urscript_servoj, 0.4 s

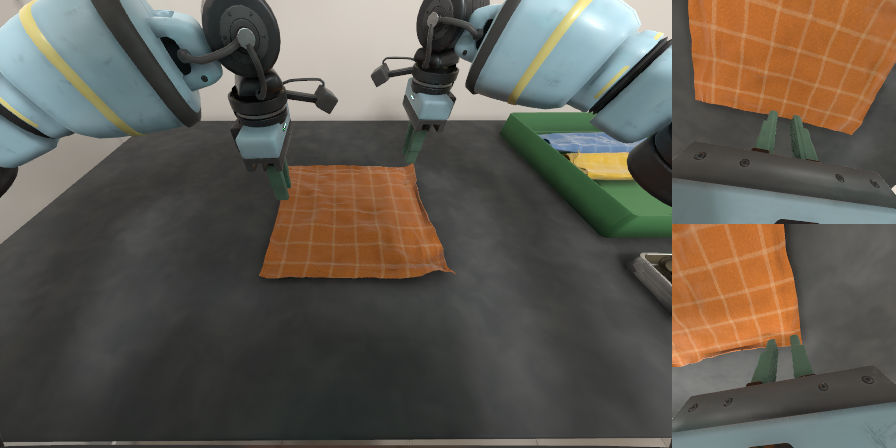R joints 140 19 -91 59 -81 97 -50, 668 -152 60, 1 3 -100, 100 1 1, 19. L joints 138 25 -83 91 -81 99 -22, 553 92 62, 2 -3 -100, -100 0 -2, 20. Torso joints 217. Base. Head 0 49. Camera 250 0 311, 66 0 -75, 0 -100 0
servoj([2.4477, 0.3343, -1.5891, 1.0355, -1.4144, 1.6847, -0.8651]) # right
rq_move(211) # right
servoj([2.4055, 0.4350, -1.4494, 1.5906, -1.4186, 1.7233, -0.3884]) # left
rq_move(209) # left
set_torso([0.217])
set_base([0.000, 0.000, 0.0000])
set_head([0.0013, 0.8494])

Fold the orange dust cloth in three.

servoj([2.4595, 0.3464, -1.5777, 1.0412, -1.4098, 1.6843, -0.8681]) # right
rq_move(188) # right
servoj([2.4077, 0.2994, -1.4622, 1.1703, -1.4783, 1.7137, -0.6775]) # left
rq_move(189) # left
set_base([0.000, 0.000, 0.0004])
set_head([0.0013, 0.8466])
